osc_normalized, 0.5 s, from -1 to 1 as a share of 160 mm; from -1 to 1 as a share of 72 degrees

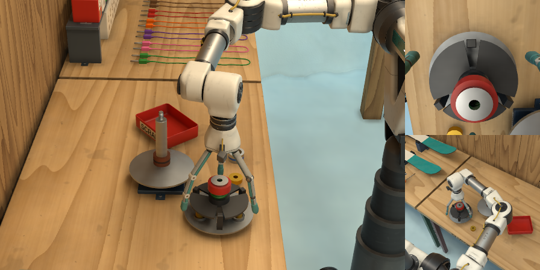R 510 140 66, 0 1 -100, 79 -61 0, 175, tips 0 -97 200, 83 49 200, -83 48 200. Camera 689 1416 1082, -9 -83 -55, -100 9 2

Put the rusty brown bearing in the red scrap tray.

[0.229, -0.265, 0.555, 0.000, 0.000, 0.000, -1.00, 0.000, 0.000, 0.000, 0.000, 0.000, 0.000, 0.000, 0.000, 0.000]
